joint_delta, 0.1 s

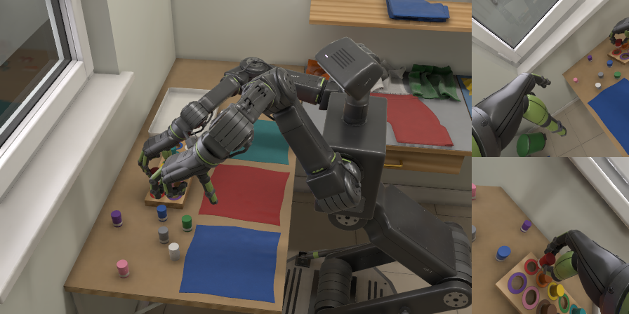R joints 99 6 -93 77 -117 61 -123, 582 106 112, 13 5 -99, 90 40 14, 22, tips 15 28 124, 24 63 125, 6 65 125, -11 42 56, -22 42 51. L joints 147 -5 86 82 -109 -98 -79, 349 477 392, 0 0 -100, -100 0 0, 96, tips 15 12 123, 23 -106 124, 6 -106 125, -10 -40 66, -22 -39 60. Torso joints 222. Base. Camera 52 1250 1141, 19 -76 -62, -97 -23 -1

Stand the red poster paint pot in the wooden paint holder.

R482491490496479479509485t501514496i499492498m500494498r500500500l500500500 L500499500500500500500500t500500500i500500500m500500500r500500500l500500500 B500500500
